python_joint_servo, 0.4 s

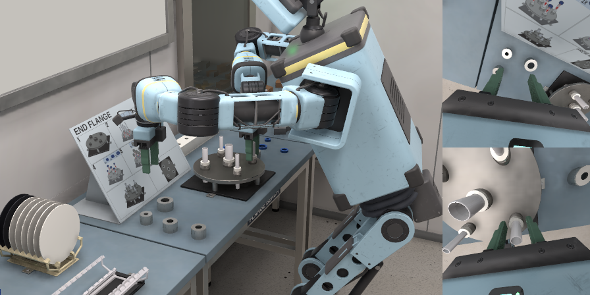R joints 118 26 -109 134 -102 76 -60, 302 -82 82, -1 0 -100, -17 -99 0, 41. L joints 127 48 -103 101 -85 83 -128, 518 258 165, 0 0 -100, -1 -100 0, 53. Torso joints 401. Base. Camera -121 1867 908, 24 -90 -37, -97 -26 -1
right.servo_j([2.067, 0.451, -1.900, 2.346, -1.777, 1.327, -1.055])
right.gripper.move(0.041)
left.servo_j([2.217, 0.838, -1.799, 1.765, -1.478, 1.456, -2.241])
left.gripper.move(0.053)
torso.move(0.401)
base.move(0.000, 0.000, 0.000)

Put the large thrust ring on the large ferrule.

right.servo_j([2.091, 0.457, -1.872, 2.359, -1.736, 1.340, -1.057])
